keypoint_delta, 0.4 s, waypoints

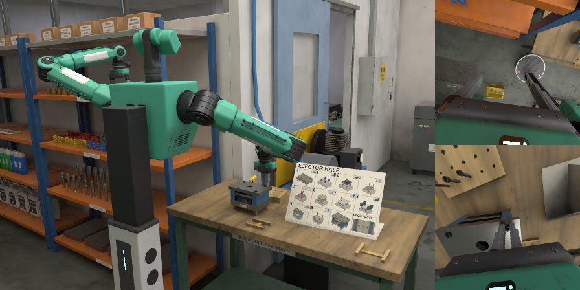R 228 627 1855, 1 100 0, 79 -1 -62, 12. L -536 131 2058, 0 100 0, 82 0 -58, 110. Base. Camera 773, -1 22 98, 100 4 0

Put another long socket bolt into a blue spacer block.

R501501500486501510509501491 L499500500501500500501500500 B500501500
